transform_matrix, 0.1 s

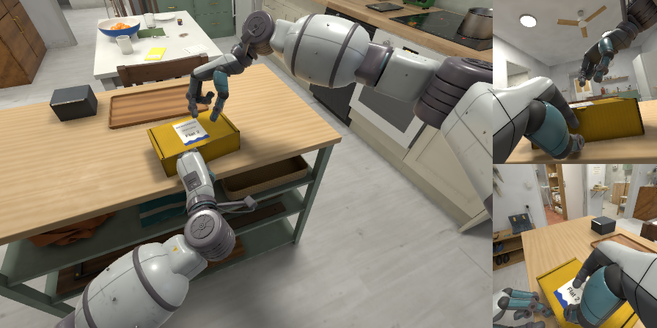R 770 -154 141, -41 39 -82, 70 72 -1, 20, tips 21 29 153, 23 85 155, 8 55 93. L 688 -107 37, 75 -28 -60, -66 -28 -70, 4, tips 21 -40 153, 24 -76 155, 9 -54 93. Base. Camera 217 -32 516, 63 -29 -72, -41 -91 0
right matrix: -0.586 0.698 -0.412 0.770 0.577 0.717 0.392 -0.154 0.569 -0.008 -0.822 0.141; gripper: 0.020; thumb: 0.021 0.029 0.153; index: 0.023 0.085 0.155; middle: 0.008 0.055 0.093
left matrix: -0.026 -0.659 0.751 0.688 -0.920 -0.279 -0.277 -0.107 0.392 -0.698 -0.599 0.037; gripper: 0.004; thumb: 0.021 -0.040 0.153; index: 0.024 -0.076 0.155; middle: 0.009 -0.054 0.093
base: 0.000 0.000 0.000

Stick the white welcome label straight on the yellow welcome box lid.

right matrix: -0.585 0.697 -0.414 0.772 0.576 0.717 0.393 -0.199 0.571 -0.008 -0.821 0.172; gripper: 0.031; thumb: 0.022 0.023 0.153; index: 0.021 0.093 0.155
left matrix: -0.027 -0.659 0.752 0.697 -0.920 -0.278 -0.277 -0.104 0.392 -0.699 -0.599 0.037
